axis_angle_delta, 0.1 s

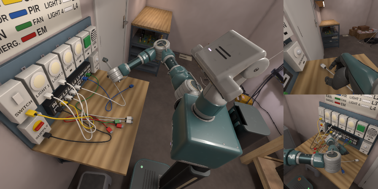R 532 -421 123, 60 -27 -76, -39 -92 1, 14, tips 15 27 124, 15 68 125, 6 44 72, -10 41 65, -22 40 58. Base. Camera 253 312 738, 3 -71 -71, -97 -19 15

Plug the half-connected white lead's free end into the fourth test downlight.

position: 0.5 -3.9 -3.0; rotation: 0.03 -0.05 -1.00 7.3; thumb: 0.0 0.0 0.0; index: 0.0 0.0 0.0; middle: 0.0 0.0 0.1; ring: 0.0 -0.1 0.1; little: 0.0 0.0 0.1
base: 0.0 0.0 0.0
